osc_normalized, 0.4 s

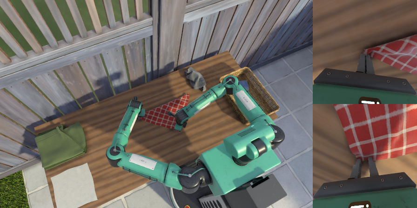R 438 71 813, -1 0 -100, 65 -76 -1, 21. L 632 311 826, 0 0 -100, -49 -87 0, 2. Base. Camera 34 459 2326, 39 -19 -90, -43 -90 1

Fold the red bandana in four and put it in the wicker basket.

[0.012, -0.017, 0.000, -0.002, 0.002, 0.001, 0.84, 0.000, 0.000, 0.000, 0.000, 0.000, 0.000, 0.96, 0.000, 0.000, 0.000]
